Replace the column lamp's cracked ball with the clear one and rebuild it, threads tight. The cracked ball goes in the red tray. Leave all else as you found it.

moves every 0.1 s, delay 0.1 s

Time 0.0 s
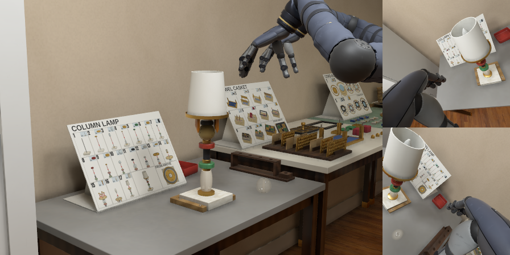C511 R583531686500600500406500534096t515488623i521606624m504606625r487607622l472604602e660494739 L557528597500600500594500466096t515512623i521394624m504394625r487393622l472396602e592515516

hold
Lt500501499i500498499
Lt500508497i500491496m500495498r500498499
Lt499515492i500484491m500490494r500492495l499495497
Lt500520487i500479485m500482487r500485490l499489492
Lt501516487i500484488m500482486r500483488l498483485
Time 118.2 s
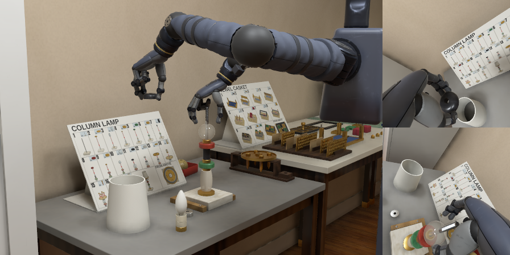C511 R519567650500600500400500496060t515509625i524584625m506584625r490541566l478539560e582516723 L477544603500600500585500447037t515479624i524428626m506427625r490457556l478458551e539507522

R503446503t500504500i499495500m500496500 L515499517
R508460512500503500500t500505500m500495500 L525497529
R514480523500505500500i500495500m500495500 L533497538e490487514
R520504533500507500500t500504500i500496500m500495500 L538497543e487484520
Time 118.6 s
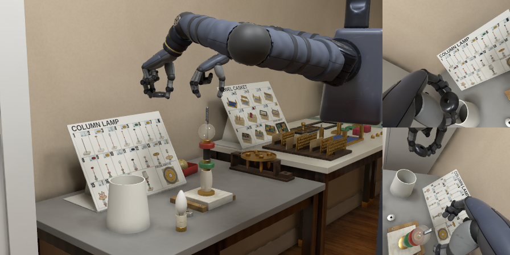C511 R522548654499600500400499500051t515514625i523579625m506580625r490541566l478539560e586504726 L486544614500600500585500447037t515479624i524428626m506427625r490457556l478458551e536505526

R524521540500509499500t500501500i500499500m500499500 L539497544e485484524
R526530542500509499500t500507500i500497500m500497500r500500499l501500499 L538497543e484484528
R526530541500509500500t500502500i500499500m500499500r500499500l501500500 L537497542e484482532
R526531541500509500500t500508499i500495500m500495500r500500499l500500499 L538498542e484482537
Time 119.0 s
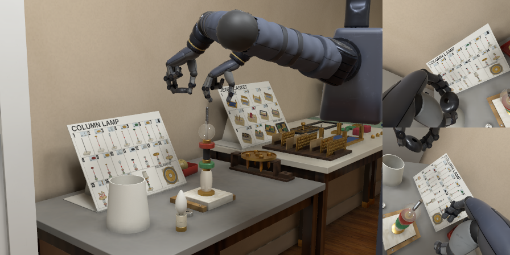C511 R531557669500600500401500511043t515518625i524576625m506577625r490541565l479539559e594507736 L501543630500600500585500447037t515479624i524428626m506427625r490457556l478458551e531499534

R526531541500509499500t500499500i500501500m500500501r500500501l500500501 L538500541e485483540
R526531541500509499500m500501500 L533511537e486490539
R526531541500509500500i500502500 L527523531e487497534
R525531540500509500500 L516528518501501499500e491504523
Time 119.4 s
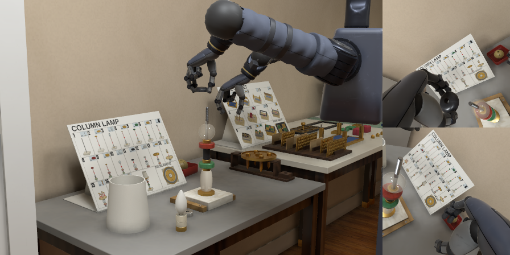C511 R543570687500600500403500525043t515518625i524576625m506576625r490540566l479539560e608515748 L516546646500600500585500447037t515479624i524428626m506427625r490457556l478458551e525493551

R525530540500509500500 L507525507
R525530539501509499500 L502515500
R526530540501509499500e542512513 L501505499500500500500
R526530540500509500500e544510511
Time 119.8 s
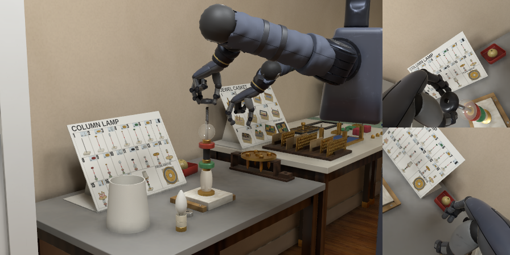C511 R553583704500600500407500537044t515518625i524576625m506576625r490540566l479539560e626522756 L519554649500600500585500447037t515479624i524428626m506427625r490457556l478458551e522495557

R526530541500509500500e545509509
R526530541500509500500e542507505
R525531541500510500500
R525530540501509500500
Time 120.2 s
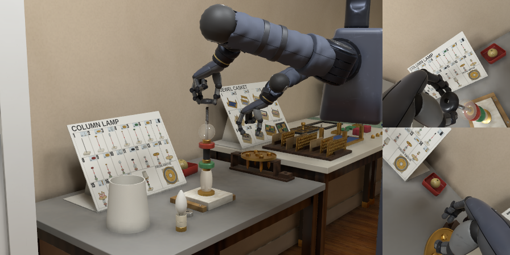C511 R565596721500600499413500549044t515518625i524576625m506576625r490540566l479539560e645526760 L519554650500600500585500447037t515479624i524428626m506427625r490457556l478458551e522495557

R524529539501509500500
R520523531500507500500
R514516522500505500500
R507508511
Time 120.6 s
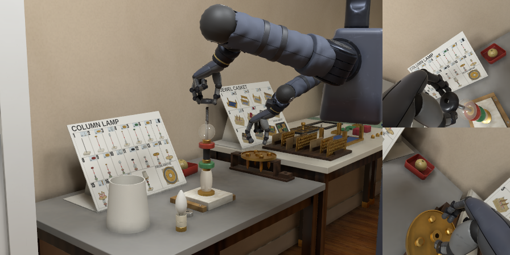C511 R574607736500600500419500559044t515518625i524576625m506576625r490540566l479539560e659528759 L519554650500600500585500447037t515479624i524428626m506427625r490457556l478458551e522495557

R502503504
hold
hold
hold
hold
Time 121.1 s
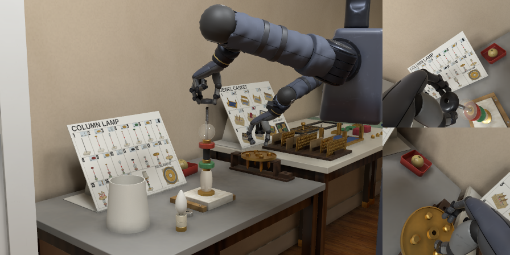C511 R575608738500600500420500560044t515518625i524576625m506576625r490540566l479539560e661529759 L519554649500600500585500447037t515479624i524428626m506427625r490457556l478458551e522495557

L500504500
L500508500
L500510500
L500509500
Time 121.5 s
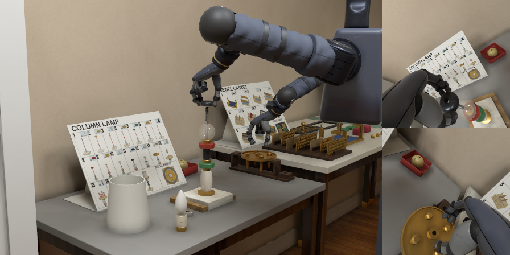C511 R575608738500600500420500560044t515518625i524576625m506576625r490540566l479539560e661529759 L519556650500600500585500447037t515479624i524428626m506427625r490457556l478458551e522496557

L500506499
hold
hold
hold
L500505500
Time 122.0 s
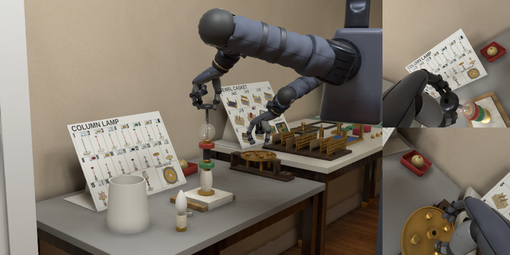C511 R575608738500600500420500560044t515518625i524576625m506576625r490540566l479539560e661529759 L519559649500600500585500447037t515479624i524428626m506427625r490457556l478458551e521498557

L500512500
L500519500
L500522500e497508504
L500520500
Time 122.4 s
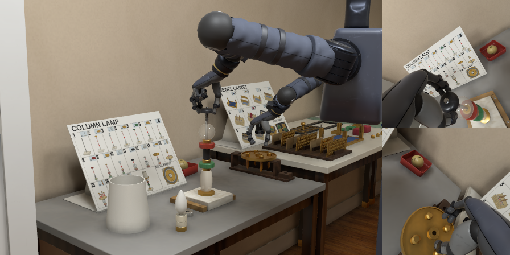C511 R575608738500600500420500560044t515518625i524576625m506576625r490540566l479539560e661529759 L519563649500600500585500447037t515479624i524428626m506427625r490457556l478458551e521500558

L500515500
L500509500
hold
hold
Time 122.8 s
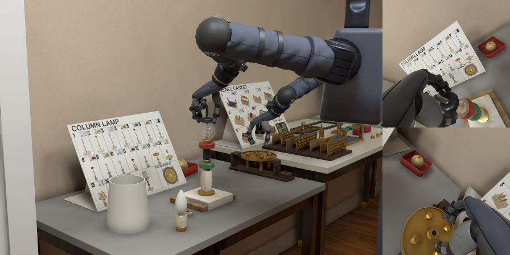C511 R575608738500600500420500560044t515518625i524576625m506576625r490540566l479539560e661529759 L519570649500600500585500447037t515479624i524428626m506427625r490457556l478458551e520503559

hold
L500503500
L501506500t501487498i499507499m500506499
Lt500495500i500502500m500502500
L500501500t500501500i500499500m500499500
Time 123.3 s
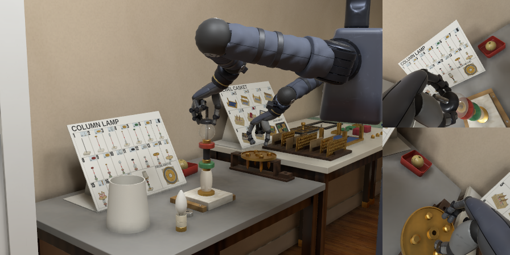C511 R575608738500600500420500560044t515518625i524576625m506576625r490540566l479539560e661529759 L519571649500600500585500447037t515479624i524428626m506427625r490457556l478458551e519504559

Lt500502500i500498500m500498500
Lt500503500i500497500m500497500
Lt500504500i500496500m500496500
Li500496500r500502503l501502502
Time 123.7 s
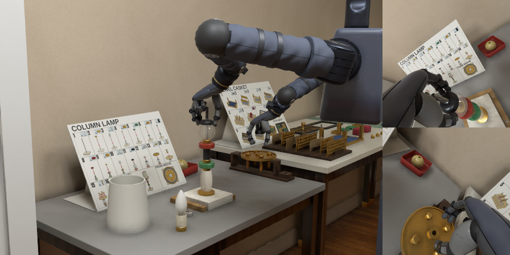C511 R575608738500600500420500560044t515518625i524576625m506576625r490540566l479539560e661529759 L519572649500600500585500447043t515483625i524425626m506424626r490457556l478458551e519504559

Lr500501503l501503503
Lr500502506l500502505
Lr500500504
Lr500500504l500500502
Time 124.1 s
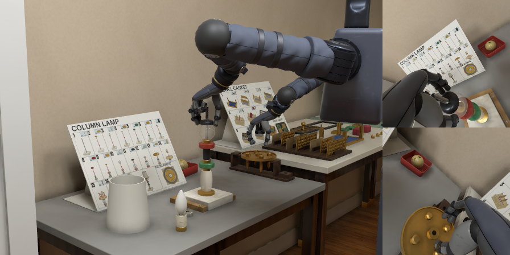C511 R575608738500600500420500560044t515518625i524576625m506576625r490540566l479539560e661529759 L519572649500600500585500447048t515485625i524422626m506422626r490459561l478461555e519504559

L500500500r500500502l501500502
Lr500500502
Lr500500502l500500502
hold
L500498500i500499500m500499500r500501501l500500501
L500489500r500501501
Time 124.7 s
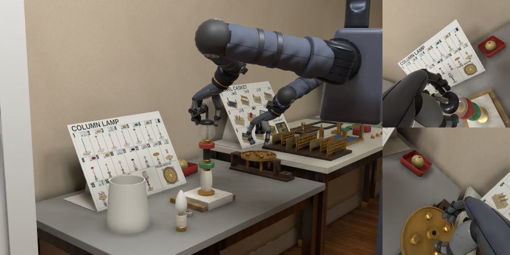C511 R575608738500600500420500560044t515518625i524576625m506576625r490540566l479539560e661529759 L519572649500600500585500447049t515485625i524422626m506422626r490459565l478461559e519504559

L500477500
L501462500e506479495
L500453499e508476493
L498459495500499500500e509480490
